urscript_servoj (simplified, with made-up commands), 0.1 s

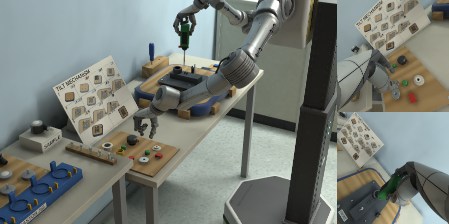R joints 41 22 -42 122 23 -100 45, 584 -28 330, 2 0 -100, 93 37 2, 35, tips 14 25 134, 27 76 135, 7 77 135, -11 47 60. L joints -12 77 -31 103 27 -21 51, 447 574 100, 0 0 -100, -100 -1 0, 15, tips 15 -29 134, 16 -72 135, 7 -47 80, -11 -43 71. Torso joints 869. Base. Camera -458 1999 1116, 43 -77 -48, -87 -49 0
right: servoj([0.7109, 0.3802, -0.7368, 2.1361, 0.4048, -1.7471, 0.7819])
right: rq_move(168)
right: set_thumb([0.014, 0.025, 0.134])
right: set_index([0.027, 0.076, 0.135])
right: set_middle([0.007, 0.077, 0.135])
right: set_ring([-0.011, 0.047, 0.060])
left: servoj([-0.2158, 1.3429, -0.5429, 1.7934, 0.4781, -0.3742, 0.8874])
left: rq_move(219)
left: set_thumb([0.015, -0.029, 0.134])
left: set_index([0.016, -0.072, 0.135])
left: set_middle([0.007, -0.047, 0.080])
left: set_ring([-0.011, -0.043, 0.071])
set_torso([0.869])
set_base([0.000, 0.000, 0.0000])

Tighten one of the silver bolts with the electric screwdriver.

right: servoj([0.7163, 0.3207, -0.7943, 2.2220, 0.3987, -1.8307, 0.8158])
right: rq_move(204)
right: set_thumb([0.021, 0.074, 0.111])
right: set_index([0.023, 0.049, 0.126])
right: set_middle([0.006, 0.053, 0.125])
left: rq_move(218)
left: set_index([0.017, -0.072, 0.135])
left: set_middle([0.006, -0.047, 0.080])
left: set_ring([-0.011, -0.043, 0.072])
set_base([0.000, 0.000, -0.0004])
